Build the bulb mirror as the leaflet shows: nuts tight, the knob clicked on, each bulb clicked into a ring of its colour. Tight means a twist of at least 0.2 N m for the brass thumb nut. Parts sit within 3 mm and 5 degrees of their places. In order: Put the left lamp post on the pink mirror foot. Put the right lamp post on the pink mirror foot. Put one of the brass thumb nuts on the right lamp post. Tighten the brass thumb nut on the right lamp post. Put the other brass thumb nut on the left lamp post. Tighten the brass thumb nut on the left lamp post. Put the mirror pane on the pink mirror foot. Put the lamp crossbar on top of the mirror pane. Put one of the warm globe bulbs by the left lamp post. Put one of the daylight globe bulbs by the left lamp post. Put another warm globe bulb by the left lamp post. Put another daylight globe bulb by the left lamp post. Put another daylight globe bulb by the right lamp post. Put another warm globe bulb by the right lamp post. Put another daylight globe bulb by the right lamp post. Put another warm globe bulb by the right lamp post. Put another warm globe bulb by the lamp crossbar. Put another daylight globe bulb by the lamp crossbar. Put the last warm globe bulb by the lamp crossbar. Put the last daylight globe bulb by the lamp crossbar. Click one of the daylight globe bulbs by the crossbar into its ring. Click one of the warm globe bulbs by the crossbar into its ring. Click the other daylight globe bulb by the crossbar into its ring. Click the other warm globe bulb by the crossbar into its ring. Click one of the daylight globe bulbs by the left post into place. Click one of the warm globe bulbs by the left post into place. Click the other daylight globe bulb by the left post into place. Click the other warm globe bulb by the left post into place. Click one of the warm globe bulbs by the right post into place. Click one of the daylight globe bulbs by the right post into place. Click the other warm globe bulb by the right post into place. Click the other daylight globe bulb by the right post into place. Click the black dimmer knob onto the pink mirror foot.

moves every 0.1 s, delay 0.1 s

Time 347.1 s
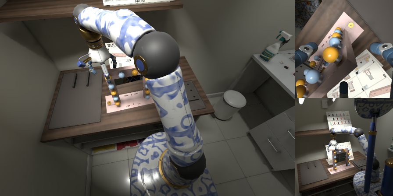C555 R451611367500600500459500591100t500442647i550529647m449529647e507541307 E490555

Rt500511500i490494500m510494500
Rt500509500i490494500m510494500
R500499499t500506500i490494500m510494500
Rt500507500i490494500m511494500
Rt500498500i489494500m507496500
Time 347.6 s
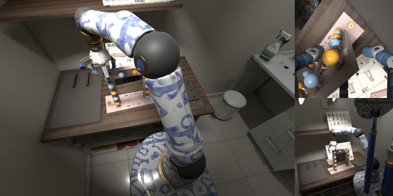C555 R451612367500600500459500591072t500453647i537521647m462522647e507541307 E490555

R501500500t500503499i498499499m503498499
Rt500514497i488493496m514490496
R500500499t500528492i475486488m528482488
Rt500537487i464479478m539475477
Ri473485483m537473477
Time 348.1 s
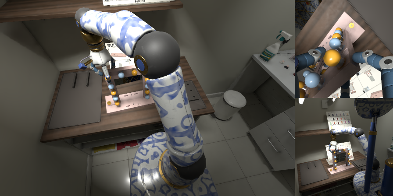C555 R451613366500600500459500591052t500458646i520511642m470523646e507541307 E490555

Rt500538485i474485483m534469477
R501499500t500539485i476486485m528468480
Rm527467480
Rt500537486m527466480
Ri476486484m527465479
Rm526464479
Rt500524494i485491492m520477489
Rt500504499i497498499m503496499
Rt500499500i501500500m500501500
R500499501t500499500i501501500m499501500
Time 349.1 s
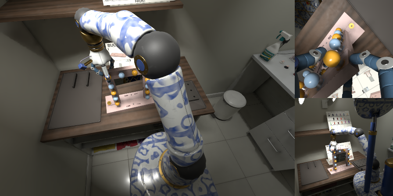C555 R451613366500600500459500591048t500458646i518510642m476523645e507541307 E490555

R499499502t500499500i501501500m498500500
Rt500499500i501501500m498500500
Rt500494500i511507502m490502501
R500500500t500487500i522513503m484503501
Rt500485500i523514503m483503501
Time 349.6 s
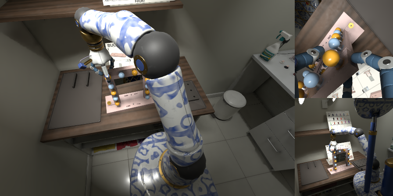C555 R451612367500600500459500591056t500453646i521512643m472525645e506541307 E490555

Rt500492500i517510502m487502501
Rt500501500i509505501m493501500
R500502499500498499500t500505500m497500500
R499505499501496496500t500505500i502501500
R497509498502493493500m499499500
